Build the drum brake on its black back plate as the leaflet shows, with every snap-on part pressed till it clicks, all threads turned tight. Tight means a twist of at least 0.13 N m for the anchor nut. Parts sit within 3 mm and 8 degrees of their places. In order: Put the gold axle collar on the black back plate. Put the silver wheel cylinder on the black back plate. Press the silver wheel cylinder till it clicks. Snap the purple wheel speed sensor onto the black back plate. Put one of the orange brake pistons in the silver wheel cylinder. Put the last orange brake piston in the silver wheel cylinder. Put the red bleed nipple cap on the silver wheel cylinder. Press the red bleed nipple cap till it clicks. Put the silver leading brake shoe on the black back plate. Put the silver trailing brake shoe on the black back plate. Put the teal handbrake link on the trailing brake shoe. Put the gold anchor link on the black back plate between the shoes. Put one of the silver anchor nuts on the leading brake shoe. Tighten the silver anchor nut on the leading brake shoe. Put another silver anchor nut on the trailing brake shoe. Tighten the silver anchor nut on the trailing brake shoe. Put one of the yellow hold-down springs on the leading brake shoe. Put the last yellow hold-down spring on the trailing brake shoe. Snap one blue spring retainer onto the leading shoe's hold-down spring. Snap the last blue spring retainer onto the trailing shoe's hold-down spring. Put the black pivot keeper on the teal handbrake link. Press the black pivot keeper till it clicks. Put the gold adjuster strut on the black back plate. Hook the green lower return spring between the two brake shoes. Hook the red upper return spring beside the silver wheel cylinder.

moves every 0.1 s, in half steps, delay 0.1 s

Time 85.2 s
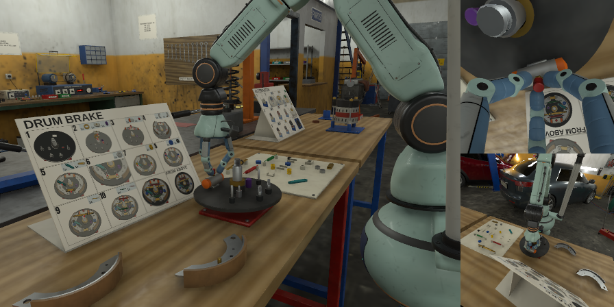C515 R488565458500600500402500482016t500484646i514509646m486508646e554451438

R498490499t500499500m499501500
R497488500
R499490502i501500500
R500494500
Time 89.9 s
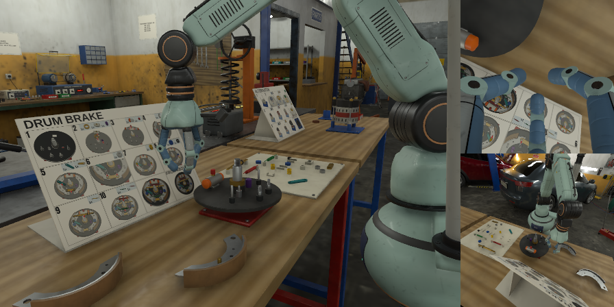C515 R471553419501600501454501411030t500477647i520511647m480512647e548452423

R453512388499426502500
R453512391498426499500
R453514391498426499500
R453516391499426502500
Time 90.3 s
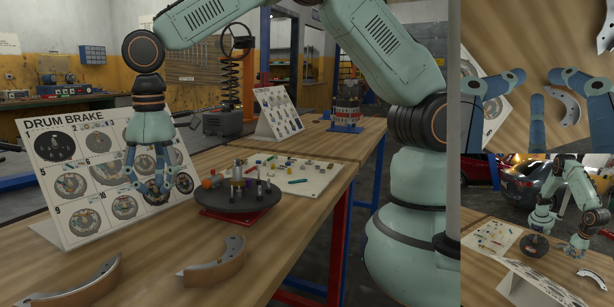C515 R461556395501600501509501400030t500477647i520511647m480512647e538460412

R453518391499426502500
R458522400499434502500
R462524414499442502500
R469524430499452502500
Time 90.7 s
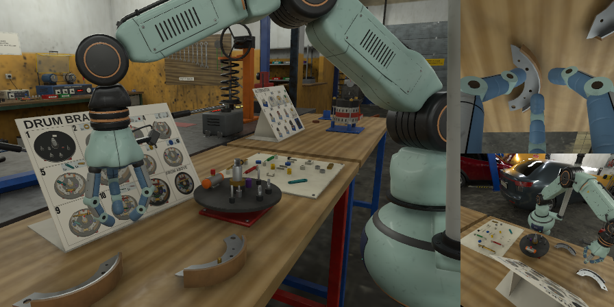C515 R452560372500600501557501418030t500477647i520511647m480512647e530473400

R475528443498460499500
R477538450498464499500
R480548455499470502500
R489550473499482502500
